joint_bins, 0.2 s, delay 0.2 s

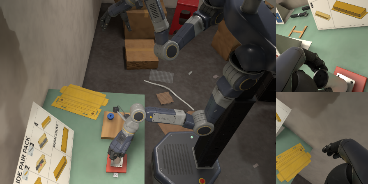R joints -34 75 27 91 -41 -115 -17, 541 -116 519, 0 0 -100, 100 0 0, 96, tips 15 -12 123, 21 106 124, 4 106 125, -13 107 122, -28 104 102. L joints 11 18 -14 80 -24 -74 52, 538 289 121, -1 -1 -100, -68 -74 1, 30, tips 16 -24 124, 24 -69 125, 6 -68 124, -9 -40 59, -21 -40 54. Torso joints 740. Base. Camera 546 842 1173, -9 -66 -75, -100 6 7

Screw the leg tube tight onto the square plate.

128 128 128 128 128 128 128 255 128 128 128 128 128 128 128 128 128 128 128 128 128 128 128 159 133 118 123 196 134 23 40 128 129 128 128 127 128 128 127 128 128 128 128 128 128 127 128 128 128 128
